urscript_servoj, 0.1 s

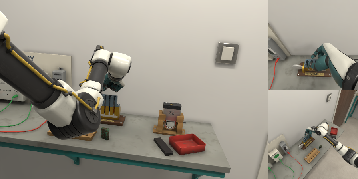R joints 26 29 85 43 -64 34, 608 -357 143, 25 55 -80, 91 -41 0, 6, tips 15 32 124, 16 61 125, 7 45 63, -10 43 56, -22 42 51. Torso joints 432. Base. Camera -321 -466 441, 96 -3 -29, -1 -100 7
servoj([0.4600, 0.5068, 1.4867, 0.7451, -1.1084, 0.5897])
rq_move(240)
set_thumb([0.015, 0.032, 0.124])
set_index([0.016, 0.061, 0.125])
set_middle([0.007, 0.045, 0.063])
set_ring([-0.010, 0.043, 0.056])
set_little([-0.022, 0.042, 0.051])
set_torso([0.432])
set_base([0.000, 0.000, 0.0000])

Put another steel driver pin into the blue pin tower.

servoj([0.4175, 0.5010, 1.5970, 0.7094, -1.1484, 0.6604])
rq_move(221)
set_thumb([0.015, 0.027, 0.124])
set_index([0.015, 0.067, 0.125])
set_middle([0.007, 0.044, 0.067])
set_ring([-0.010, 0.042, 0.060])
set_little([-0.022, 0.041, 0.054])
set_base([0.000, 0.000, 0.0003])
